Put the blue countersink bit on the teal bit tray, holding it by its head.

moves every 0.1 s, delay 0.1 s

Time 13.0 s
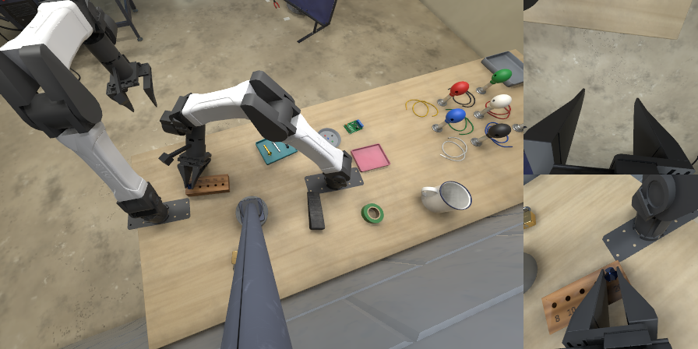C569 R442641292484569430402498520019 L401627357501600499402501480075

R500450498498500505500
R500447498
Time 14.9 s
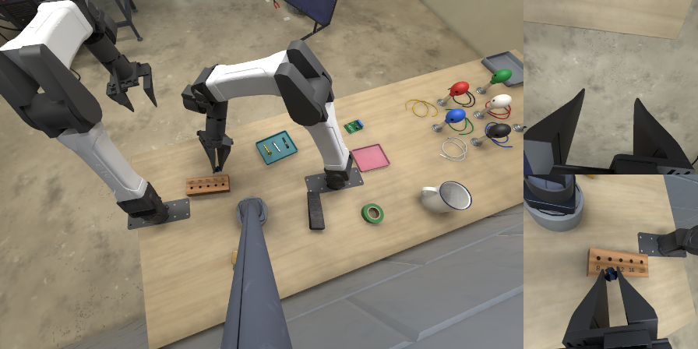C569 R470633305478574437423447464019 L401627357501600499402501480075

R561514536529449551500
R557514535530449550500
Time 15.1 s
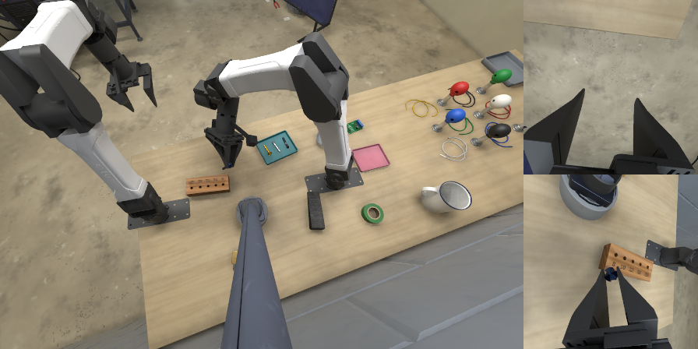C569 R479635309476575439443438446019 L401627357501600499402501480075

R554514534531449549500
R550514533533449548500
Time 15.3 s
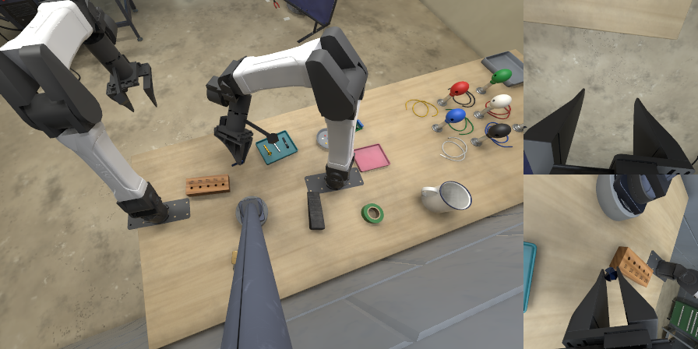C569 R487636312472576442467436431019 L401627357501600499402501480075

R547514533534449546500
R545514532536449545500
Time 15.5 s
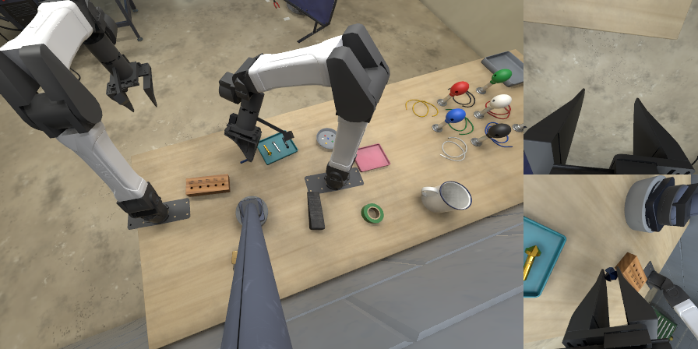C569 R494638316468577445493440420019 L401627357501600499402501480075

R542513532538450543500
R537512529537452539500
